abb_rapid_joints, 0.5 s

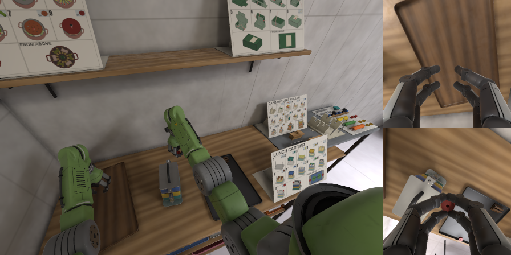R joints -8 26 60 16 134 128 -156, 628 -124 1070, 0 0 -100, 47 -88 0, 0, tips 19 -7 146, 18 5 146, -18 8 145, -18 -6 146. L joints 10 17 44 44 131 133 22, 592 289 999, -1 0 -100, 16 99 0, 27, tips 18 21 147, 18 -21 147, -18 -22 147, -18 22 147. Torso joints 833. Base. Camera 115 -28 1690, 72 -25 -65, -32 -95 0
T_ROB_R: MoveAbsJ [-7.7,25.8,60.4,16.2,134.2,128.0,-156.2], vmax, fine, tool0;
T_ROB_R: g_MoveTo 0.0;
T_ROB_R: Set_thumb [18.8,-7.2,145.8];
T_ROB_R: Set_index [18.4,4.5,146.0];
T_ROB_R: Set_middle [-18.4,7.7,145.3];
T_ROB_R: Set_ring [-18.4,-5.7,145.9];
T_ROB_L: MoveAbsJ [10.1,17.2,43.8,43.8,131.2,132.7,21.7], vmax, fine, tool0;
T_ROB_L: g_MoveTo 26.6;
T_ROB_L: Set_thumb [18.4,21.4,146.7];
T_ROB_L: Set_index [18.4,-21.2,146.6];
T_ROB_L: Set_middle [-18.4,-21.5,146.6];
T_ROB_L: Set_ring [-18.4,21.6,146.8];
Set_torso [833.2];
Set_base [0.0,0.0,0.0];

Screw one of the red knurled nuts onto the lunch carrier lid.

T_ROB_R: MoveAbsJ [-13.0,28.7,57.9,15.4,134.7,127.4,-156.6], vmax, fine, tool0;
T_ROB_R: g_MoveTo 0.5;
T_ROB_R: Set_thumb [18.8,-2.2,144.2];
T_ROB_R: Set_index [18.4,-5.1,141.3];
T_ROB_R: Set_middle [-18.4,0.3,141.8];
T_ROB_R: Set_ring [-18.4,2.1,142.5];
T_ROB_L: MoveAbsJ [10.2,17.1,43.9,43.9,131.2,132.8,21.6], vmax, fine, tool0;
T_ROB_L: g_MoveTo 27.1;
T_ROB_L: Set_thumb [18.4,22.0,146.8];
T_ROB_L: Set_index [18.4,-21.3,146.5];
T_ROB_L: Set_middle [-18.4,-21.6,146.5];
T_ROB_L: Set_ring [-18.4,21.3,147.0];
Set_base [0.0,0.1,0.0];
